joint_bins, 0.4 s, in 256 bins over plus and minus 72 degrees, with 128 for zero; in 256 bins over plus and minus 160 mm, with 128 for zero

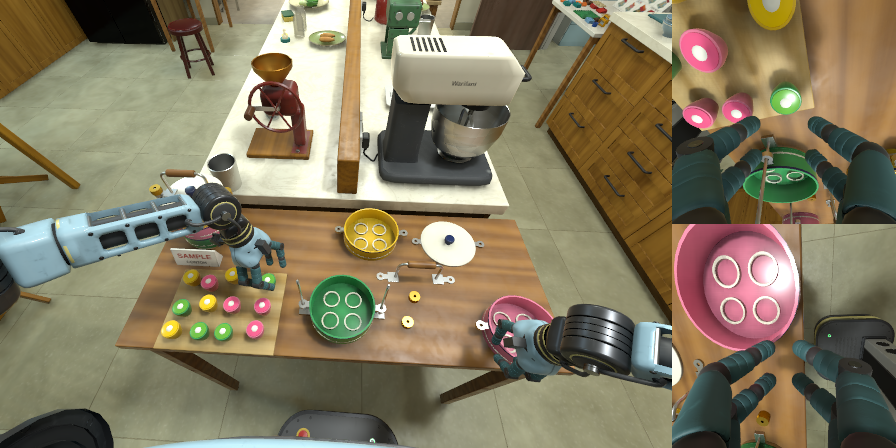R joints -21 97 -25 137 -134 51 67, 292 -323 84, 17 -1 -98, -98 6 -17, 15, tips 19 -16 131, 19 16 131, -19 16 131, -19 -16 131. L joints 62 54 -87 101 -96 66 30, 427 177 88, -8 -26 -96, 97 -25 -1, 44, tips 19 30 131, 19 -30 131, -19 -30 131, -19 30 131. Torso joints 811. Base. Head 4 53. Camera 128 4 683, 60 4 -80, 6 -100 0

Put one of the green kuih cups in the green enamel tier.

128 128 128 128 128 128 128 36 128 128 128 128 128 128 128 128 128 128 128 128 128 128 128 128 128 128 128 100 128 128 128 128 128 128 128 128 128 128 128 128 128 128 128 128 128 128
